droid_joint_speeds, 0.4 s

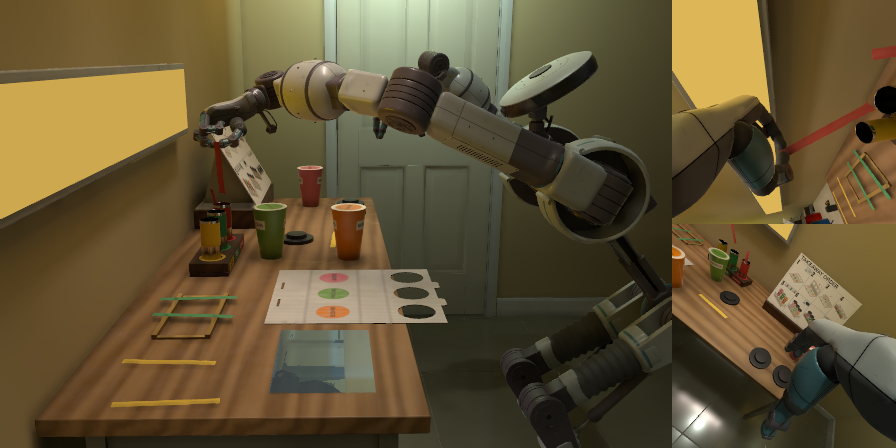R joints 144 100 -64 121 -78 92 -166, 478 -520 1111, 0 0 -100, 98 17 0, 119, tips 21 -14 152, 30 130 154, 6 130 155. L joints 155 7 -112 61 53 -95 26, 980 113 1159, 4 87 -49, -100 -1 -9, 0, tips 24 -43 134, 28 -68 135, 9 -55 81. Torso joints 248. Base. Camera 695 1651 1359, 0 -97 -25, -100 0 -1

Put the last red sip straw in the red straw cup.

[0.00, 0.00, 0.00, 0.00, 0.00, 0.00, 0.00, 0.00, 0.000, 0.000, 0.000, 0.000, 0.000, 0.000, 0.000, 0.000, 0.000, -0.12, 0.03, 0.30, 0.32, -0.61, 0.32, -0.59, 1.00, 0.000, 0.000, 0.000, 0.000, 0.000, 0.000, 0.000, 0.000, 0.000, 0.000, 0.000, 0.000, 0.000]
